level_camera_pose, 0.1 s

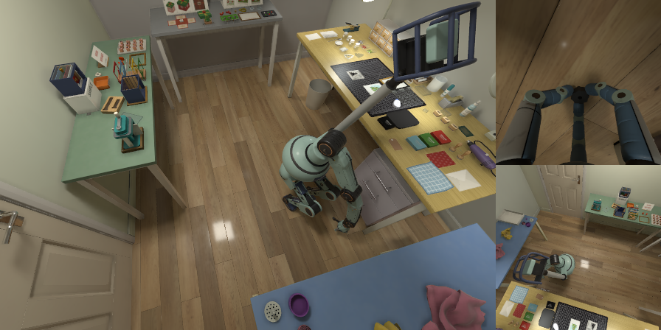R 786 1732 399, 2 100 0, 93 -2 37, 22, tips 0 -17 146, 18 10 146, -17 10 146. Base. Camera 1760, 1 86 51, 100 -1 0
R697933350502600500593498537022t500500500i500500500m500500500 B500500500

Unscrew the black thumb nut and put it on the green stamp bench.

R696933350502600500593498537007t500505498i493495497m506497497 B478499500
